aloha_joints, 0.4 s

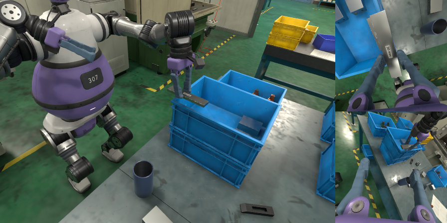R joints 74 48 -30 142 -101 84 26, 374 -120 396, 61 61 -50, 78 -58 23, 100. L joints 94 -10 -48 35 -130 106 32, 652 16 304, 19 -1 -98, -8 -100 -1, 29. Torso joints 151. Camera 917 -476 669, -42 65 -64, 81 59 6
[1.634, -0.173, -0.842, 0.613, -2.276, 1.853, 0.551, 0.29, 1.284, 0.840, -0.522, 2.485, -1.758, 1.463, 0.452, 1.00, 0.151]

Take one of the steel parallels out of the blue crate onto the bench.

[1.600, -0.251, -1.026, 0.679, -2.115, 1.784, 0.716, 0.00, 1.288, 0.838, -0.524, 2.484, -1.757, 1.466, 0.453, 1.00, 0.151]
